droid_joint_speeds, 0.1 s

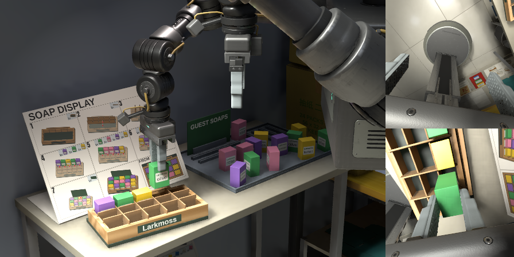R joints 92 29 -111 96 -70 -1 -58, 529 -229 140, 1 0 -100, 58 -82 1, 29. L joints 129 10 -85 131 -70 35 -140, 313 51 428, 0 0 -100, 0 -100 0, 110. Torso joints 871. Base. Camera 259 1253 821, 11 -92 -36, -99 -11 -2

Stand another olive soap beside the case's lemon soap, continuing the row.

[-0.23, -0.06, -0.07, -0.21, 0.16, -0.14, -0.14, 0.78, 0.00, 0.01, 0.00, 0.00, 0.00, 0.00, -0.01, 0.00, 0.000, 0.000, 0.000, 0.00]
